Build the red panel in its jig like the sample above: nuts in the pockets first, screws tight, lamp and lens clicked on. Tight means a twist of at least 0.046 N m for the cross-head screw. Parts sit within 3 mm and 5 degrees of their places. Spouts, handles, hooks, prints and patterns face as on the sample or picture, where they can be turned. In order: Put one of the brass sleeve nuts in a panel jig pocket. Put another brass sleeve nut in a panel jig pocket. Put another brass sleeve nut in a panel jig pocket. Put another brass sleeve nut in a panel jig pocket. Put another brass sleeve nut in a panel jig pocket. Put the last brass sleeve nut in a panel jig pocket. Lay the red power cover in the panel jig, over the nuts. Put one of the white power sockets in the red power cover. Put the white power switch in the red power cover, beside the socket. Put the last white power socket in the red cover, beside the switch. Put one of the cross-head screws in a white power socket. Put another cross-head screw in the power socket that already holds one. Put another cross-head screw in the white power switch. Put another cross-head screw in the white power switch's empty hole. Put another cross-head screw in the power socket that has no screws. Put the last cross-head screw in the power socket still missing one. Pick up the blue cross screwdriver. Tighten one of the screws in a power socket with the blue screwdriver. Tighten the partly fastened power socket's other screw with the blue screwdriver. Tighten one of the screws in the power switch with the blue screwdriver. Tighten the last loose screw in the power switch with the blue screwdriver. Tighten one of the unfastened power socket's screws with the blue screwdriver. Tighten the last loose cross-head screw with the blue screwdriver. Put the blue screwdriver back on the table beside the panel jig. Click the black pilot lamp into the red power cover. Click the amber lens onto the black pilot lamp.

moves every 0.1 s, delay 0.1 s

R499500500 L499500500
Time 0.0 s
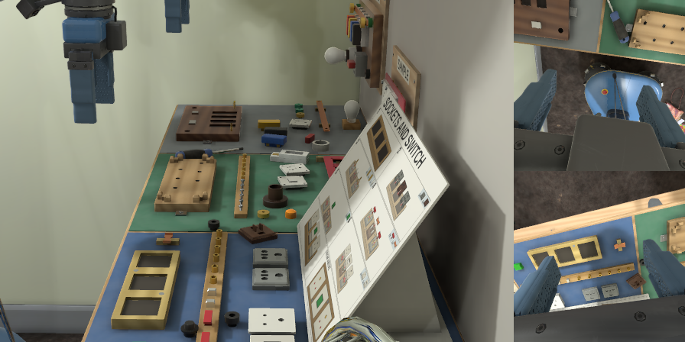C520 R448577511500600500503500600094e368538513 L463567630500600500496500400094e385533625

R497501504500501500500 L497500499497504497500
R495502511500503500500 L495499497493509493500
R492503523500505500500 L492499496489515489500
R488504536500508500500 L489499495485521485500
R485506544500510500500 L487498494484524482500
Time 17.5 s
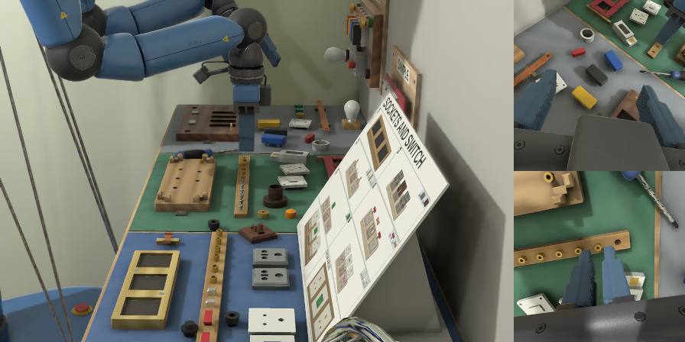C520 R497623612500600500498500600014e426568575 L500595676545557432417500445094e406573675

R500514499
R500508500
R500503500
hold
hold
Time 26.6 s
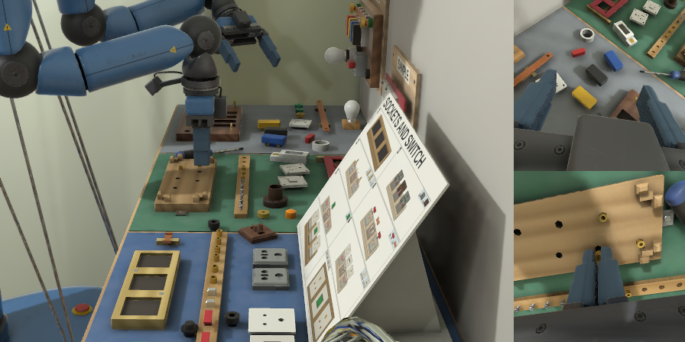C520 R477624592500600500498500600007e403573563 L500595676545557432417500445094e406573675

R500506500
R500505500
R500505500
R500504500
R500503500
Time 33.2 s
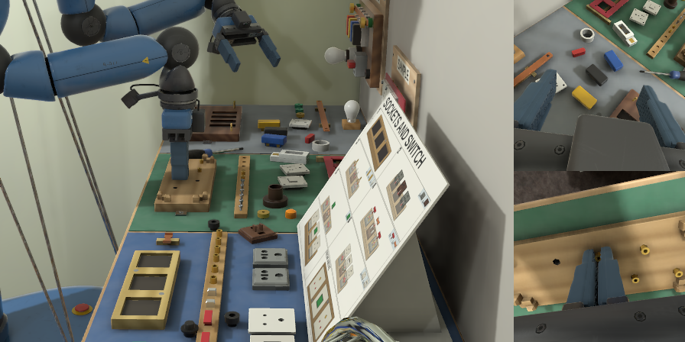C520 R468627582500600500498500600007e391572559 L500595676545557432417500445094e406572675

hold
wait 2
R500499500500500500510
R500499500500500500507
R500500500
hold
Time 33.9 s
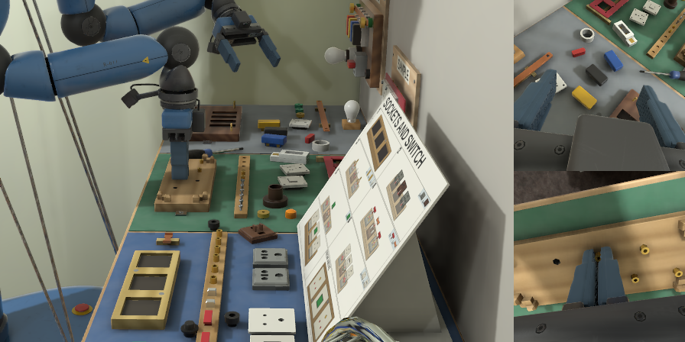C520 R468627582500600500498500600007e391573559 L500595676545557432417500445094e406573675

hold
hold
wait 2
R500490500
R502481501
R516484506
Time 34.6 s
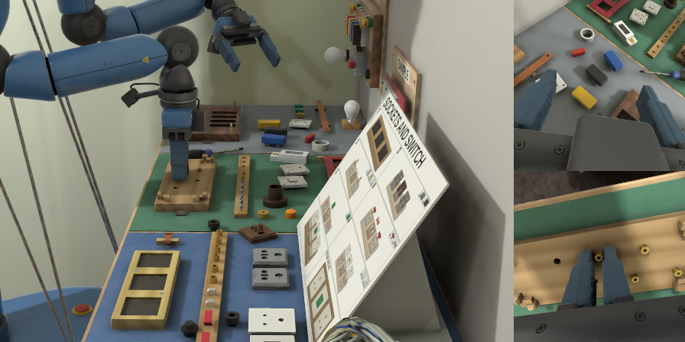C520 R468625582500600500498500600014e391573559 L500595676545557432417500445094e406573675

R531492510
R539497513
R542499514
R542499514
R538499512
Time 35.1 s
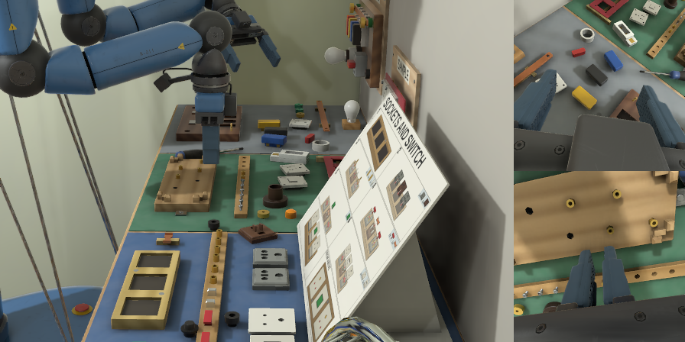C520 R484621588500600500498500600014e408573564 L500595676545557432417500445094e406573675

R527499509
R517500506
R508500503
hold
hold
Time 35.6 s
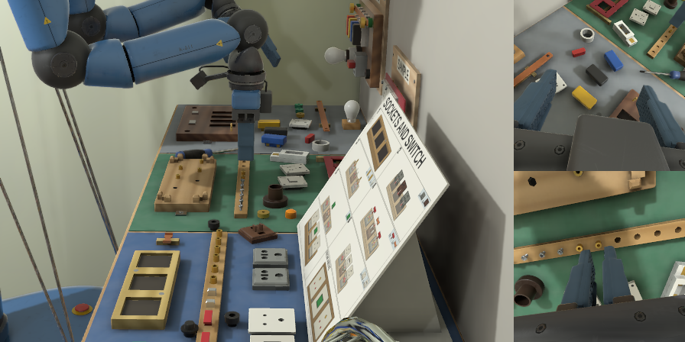C520 R497621593500600500498500600014e422570569 L500595676545557432417500445094e406573675

R500504500
R500509500
R499514499
R499517499
R500513500
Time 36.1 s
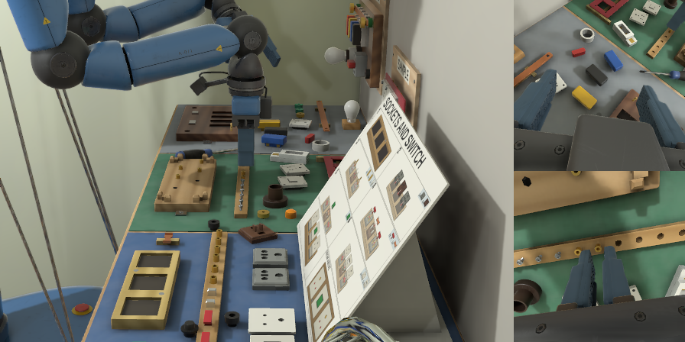C520 R497625593500600500498500600014e421570569 L500595676545557432417500445094e406573675

R500507500
R500503500
hold
hold
R500500500500500500486
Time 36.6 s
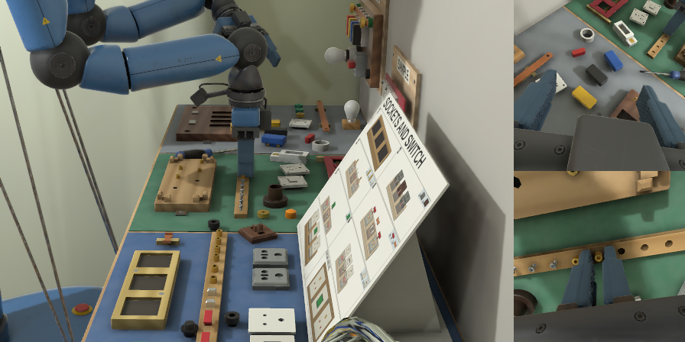C520 R497629593500600500498500600014e421570569 L500595676545557432417500445094e406573675

hold
hold
R500499500
hold
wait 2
R500490500
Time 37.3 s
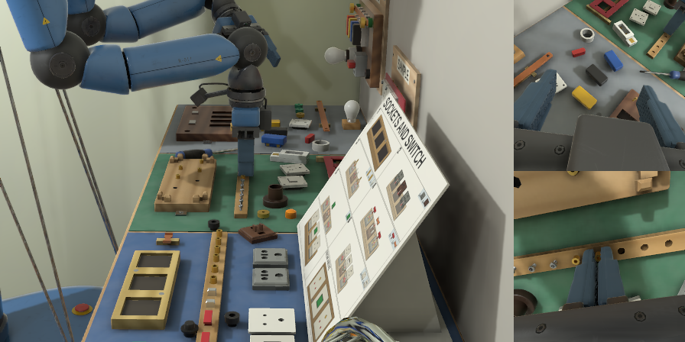C520 R497629593500600500498500600007e421570569 L500595676545557432417500445094e406573675

R497481498
R484480490
R470484481
R460491475
R458498474
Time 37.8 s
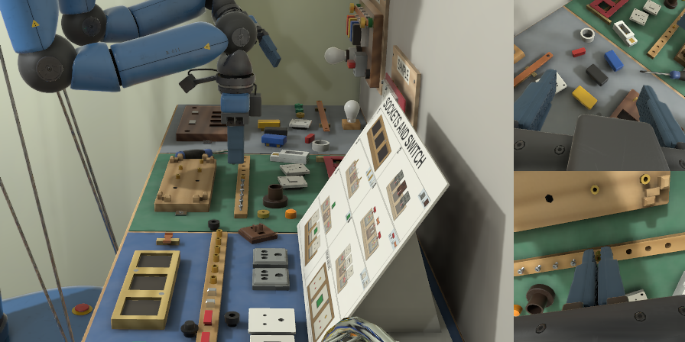C520 R491621589500600500498500600007e414572566 L501595676545557432417500445094e406573675

R469506481
R484511489
R494508496
hold
R500500500
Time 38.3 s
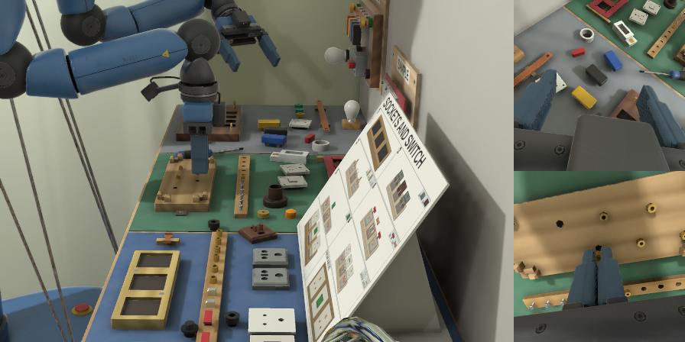C520 R477623580500600500498500600007e400573562 L500595676545557432417500445094e406573675

hold
hold
R500504500
R499508500
R499508500
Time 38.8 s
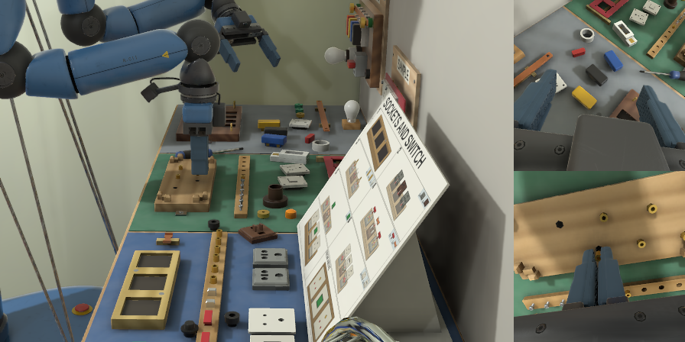C520 R477624580500600500498500600007e400573562 L500595676545557432417500445094e406573675

R500505500
R500505500
R500505500
R499501500
R499499500
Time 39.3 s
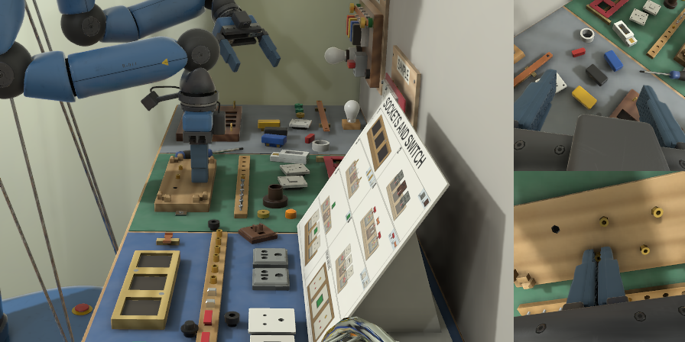C520 R477627580500600500498500600007e399573562 L500595676545557432417500445094e406572675

hold
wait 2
R499499500500500500510
R499499500500500500507
hold
hold
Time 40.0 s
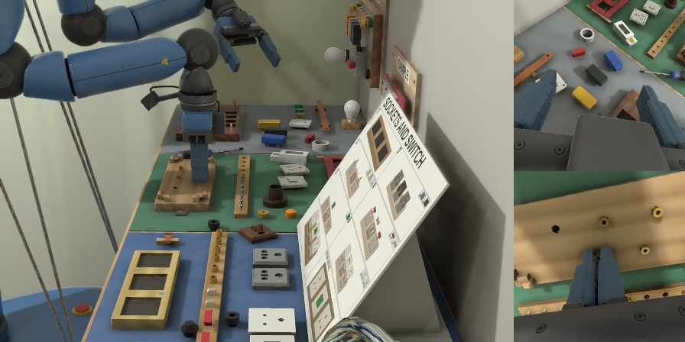C520 R477627580501600500498500600007e399573562 L500595676545557432417500445094e406573675

hold
hold
R501500500
hold
hold
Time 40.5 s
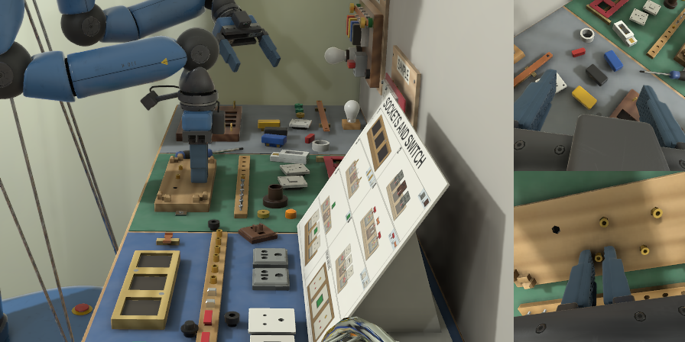C520 R477627580500600500498500600014e399573562 L500595676545557432417500445094e406573675

hold
R500490500
R502482501
R516484506
R531491510
R539497512
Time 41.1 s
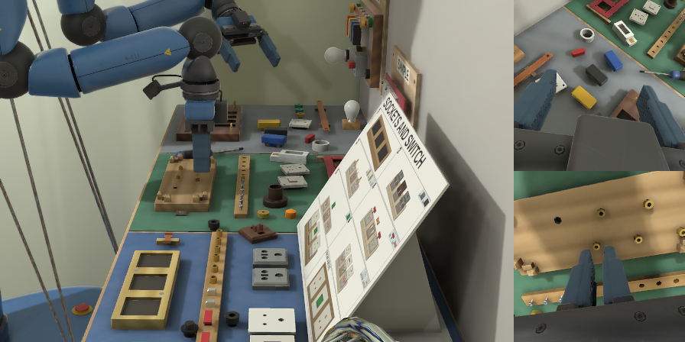C520 R480622581501600500498500600014e402573562 L500595676545557432417500445094e406573675

R539499513
R529499510
R517499506
R507500502
hold
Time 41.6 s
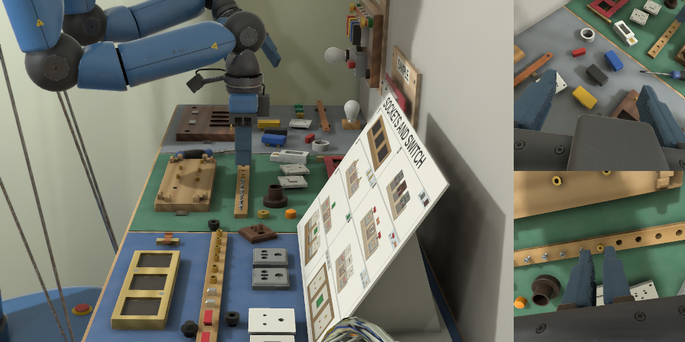C520 R497621587500600500498500600014e420571567 L501595676545557432417500445094e406573675

hold
hold
R500504500
R500509500
R500514500
